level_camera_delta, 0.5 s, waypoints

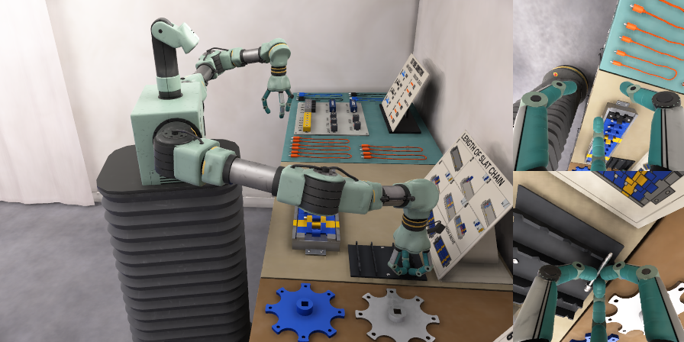R 373 795 931, 0 100 0, -13 -1 -99, 7, tips 0 -11 133, 10 6 133, -9 7 132. L 67 593 1681, 0 100 0, 77 0 63, 72, tips 0 44 146, 38 -22 147, -38 -22 146. Base. Camera 807, -2 45 89, 100 4 0

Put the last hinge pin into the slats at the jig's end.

R500502500500500500493t500500499i494496499m505496501 L500500500500500500501t500500500i500500500m501500500 B500500500
